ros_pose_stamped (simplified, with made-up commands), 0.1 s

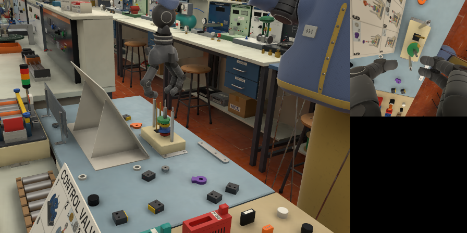R 686 -187 205, -1 0 -100, -97 -23 1, 48, tips 0 -36 159, 15 35 160, -15 34 160. Base. Camera 1208 800 567, -47 -80 -37, -87 49 3
pose: {position: {x: 0.6863, y: -0.1869, z: 0.2045}, orientation: {x: 0.784, y: -0.621, z: -0.002, w: 0.002}}
gripper: {position: 0.0483}
thumb: {thumb_x: 0.0000, thumb_y: -0.0363, thumb_z: 0.1589}
index: {index_x: 0.0152, index_y: 0.0346, index_z: 0.1602}
middle: {middle_x: -0.0152, middle_y: 0.0344, middle_z: 0.1603}
base: {forward: 0.0000, left: 0.0000, turn_left: 0.000}

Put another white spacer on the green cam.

pose: {position: {x: 0.7220, y: -0.1559, z: 0.2110}, orientation: {x: 0.776, y: -0.631, z: -0.002, w: 0.002}}
gripper: {position: 0.0489}
thumb: {thumb_x: 0.0000, thumb_y: -0.0364, thumb_z: 0.1590}
index: {index_x: 0.0152, index_y: 0.0341, index_z: 0.1601}
middle: {middle_x: -0.0152, middle_y: 0.0341, middle_z: 0.1602}
base: {forward: 0.0000, left: 0.0000, turn_left: -0.001}
